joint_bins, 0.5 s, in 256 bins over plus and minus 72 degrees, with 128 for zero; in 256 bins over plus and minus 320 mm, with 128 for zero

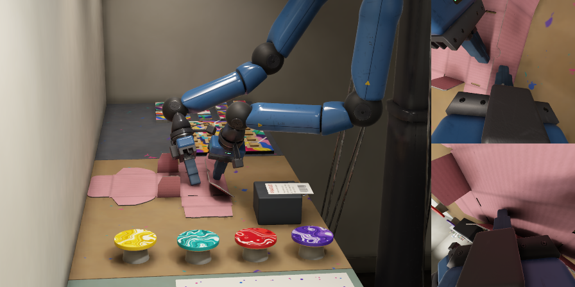R joints -10 27 44 35 -81 -1, 506 -13 17, -22 53 -82, -2 -84 -54, 0. L joints -19 -3 92 21 -69 -75, 444 10 45, 21 -43 -88, -98 -5 -21, 0. Torso joints 831. Base. Camera 652 1876 717, -10 -95 -30, -99 11 0

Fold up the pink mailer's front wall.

128 127 129 128 128 128 1 124 125 134 125 128 135 4 128 128 128 128
